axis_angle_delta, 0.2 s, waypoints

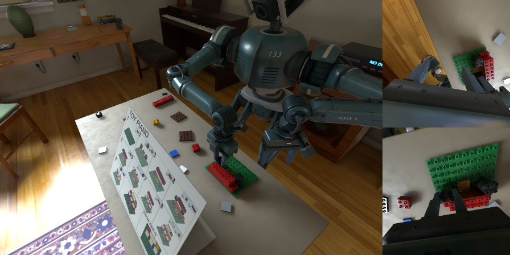R 444 65 47, 0 0 -100, 18 98 0, 30. L 380 237 122, 0 0 -100, 70 -72 0, 78. Base. Camera 854 310 633, -54 -52 -66, -67 75 -4

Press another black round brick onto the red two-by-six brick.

right position: 0.0 0.0 -0.6; rotation: -0.48 0.75 -0.46 0.1; gripper: 1.8
left position: 0.0 0.0 0.0; rotation: -0.26 0.96 -0.04 0.1
base: 0.0 0.0 0.0
